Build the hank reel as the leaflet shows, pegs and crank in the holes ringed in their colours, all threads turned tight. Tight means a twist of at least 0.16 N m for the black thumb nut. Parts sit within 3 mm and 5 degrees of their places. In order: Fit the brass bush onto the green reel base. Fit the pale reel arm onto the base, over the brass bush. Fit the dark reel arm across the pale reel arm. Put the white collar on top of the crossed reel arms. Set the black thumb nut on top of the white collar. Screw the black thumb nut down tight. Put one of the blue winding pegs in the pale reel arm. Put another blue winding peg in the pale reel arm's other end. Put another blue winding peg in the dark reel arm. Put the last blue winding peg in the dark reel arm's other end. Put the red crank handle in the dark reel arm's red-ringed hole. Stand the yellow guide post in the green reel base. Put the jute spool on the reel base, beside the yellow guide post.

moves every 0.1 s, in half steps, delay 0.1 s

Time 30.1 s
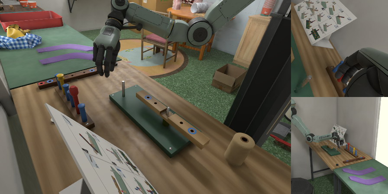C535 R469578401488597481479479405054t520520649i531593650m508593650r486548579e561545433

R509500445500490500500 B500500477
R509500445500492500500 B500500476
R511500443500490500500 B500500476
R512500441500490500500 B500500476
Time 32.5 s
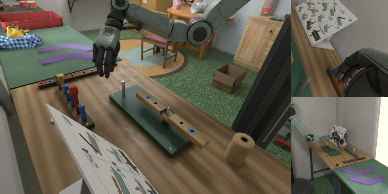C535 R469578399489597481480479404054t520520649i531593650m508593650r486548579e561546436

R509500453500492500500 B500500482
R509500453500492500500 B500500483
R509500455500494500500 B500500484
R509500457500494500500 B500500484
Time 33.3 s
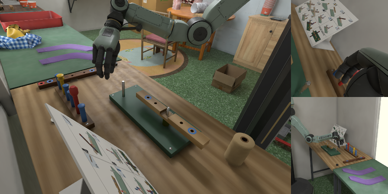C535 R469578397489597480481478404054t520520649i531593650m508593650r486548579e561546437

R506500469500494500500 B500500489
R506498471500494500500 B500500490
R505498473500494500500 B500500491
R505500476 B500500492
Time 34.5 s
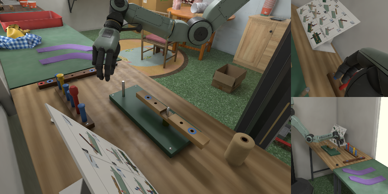C535 R470578393489597480483479404054t520520649i531593650m508593650r486548579e561545436

R500500518 B502500500
R505500505 B503500500
R507500497 B504500500
R507502495 B504500500
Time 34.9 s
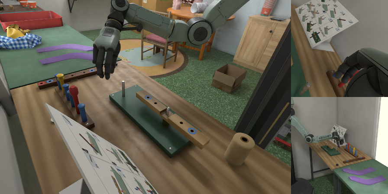C535 R470578396489597479481478404054t520520649i531593650m508593650r486548579e561546437

R509500496 B505500500
R513500498 B506500500
R515500497 B507500500
R513500495 B508500500
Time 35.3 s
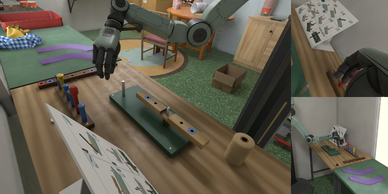C535 R470578396489597480481478404054t520520649i531593650m508593650r486548579e561547438

R515500495 B509500500
R518500493 B510500500
R520500494 B510500500
R520500494 B511500500
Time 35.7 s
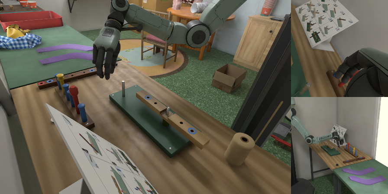C535 R470578396489597480481478404054t520520649i531593650m508593650r486548579e560550439

R522500492 B511500500
R524500491 B512500500
R524502491 B513500500
R526500491 B514500500
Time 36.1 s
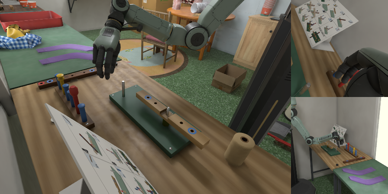C535 R470578396488597480481478404054t520520649i531593650m508593650r486548579e560552439

R526500493 B514500500
R528502491 B515500500
R528500491 B515500500
R529500489 B515500500
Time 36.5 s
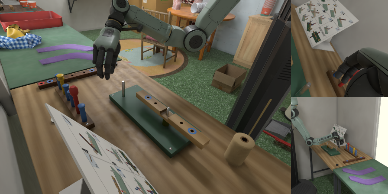C535 R470578396488597480481478404054t520520649i531593650m508593650r486548579e558556441

R529500489 B516500500
R531500490 B516500499
R531500490 B516500499
R531500490 B517500500
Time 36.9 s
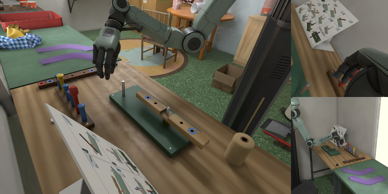C535 R470578396488597480481478404054t520520649i531593650m508593650r486548579e557559443

R531500490 B517500500
R531500490 B517500500
R533500488 B517500500
R533500488 B517500500
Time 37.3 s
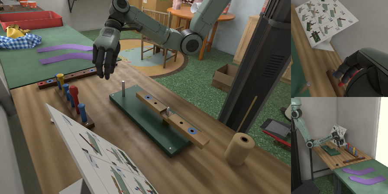C535 R469578396488597480481478404054t520520649i531593650m508593650r486548579e556560444

R533500490 B517500500
R533500490 B517500500
R531500490 B517500500
R531500490 B516500499
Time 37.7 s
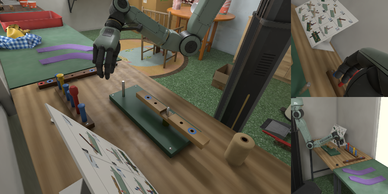C535 R469578396488597480481478404054t520520649i531593650m508593650r486548579e555563447

R531500490 B516500499
R531500490 B516500500
R529500489 B516500500
R529500489 B515500500
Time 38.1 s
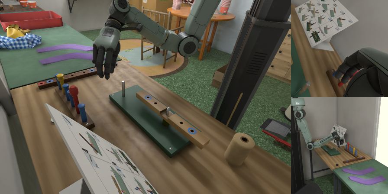C535 R469578397488597480481478404054t520520649i531593650m508593650r486548579e554564449

R529502489 B515500500
R528500491 B515500500
R526500491 B514500500
R524500493 B513500500
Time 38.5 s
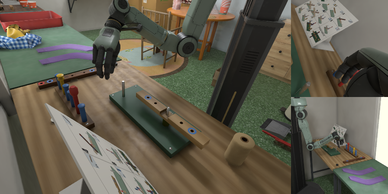C535 R469578397489597480481478404054t520520649i531593650m508593650r486548579e553566451

R524500493 B513500500
R524498493 B512500500
R520500492 B511500500
R520500492 B511500500
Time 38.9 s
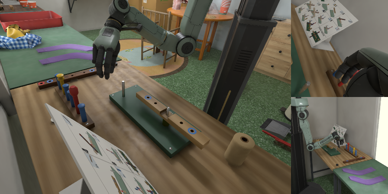C535 R469578397488597480481478404054t520520649i531593650m508593650r486548579e552566453

R520500494 B510500500
R517500495 B509500500
R517500495 B508500499
R515500495 B508500499
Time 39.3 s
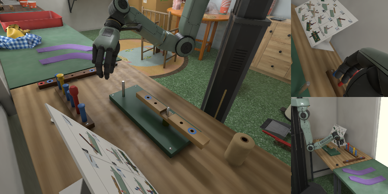C535 R469578397489597480481478404054t520520649i531593650m508593650r486548579e552567455

R513500495 B507500500
R511500496 B506500500
R509500498 B505500500
R509500498 B504500500
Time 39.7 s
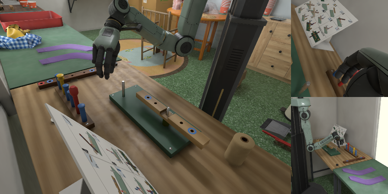C535 R469578397489597480481478404054t520520649i531593650m508593650r486548579e551567456

R507500497 B503500500
B502500500
R502500500
hold
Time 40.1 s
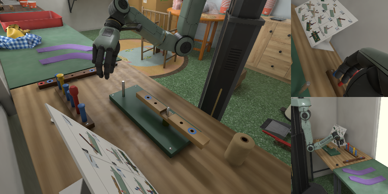C535 R469578397489597480481478404054t520520649i531593650m508593650r486548579e551567457

hold
R495500503500498500500
R472504517503486505500
R449508533508474512500
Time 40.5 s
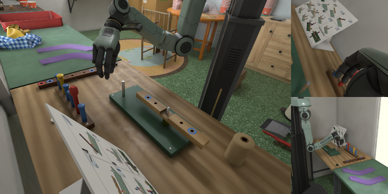C535 R469578397489597480482478404054t520520649i531593650m508593650r486548579e551567457

R433510540507468514500
R428514543508466512500
R426514544508466512500
R424516546508466512500
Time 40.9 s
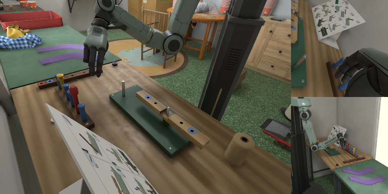C535 R455580405484597482506482402054t520520649i531593650m508593650r486548579e535565456

R419518549508466510500
R417520549506464509500
R415524548506466509500
R417526547506470511500
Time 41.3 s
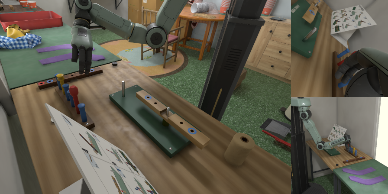C535 R438585416482596481534488407054t520520649i531593650m508593650r486548579e515557457

R424528544506474511500
R429530539506478511500
R434532534506482511500
R439534529506484509500
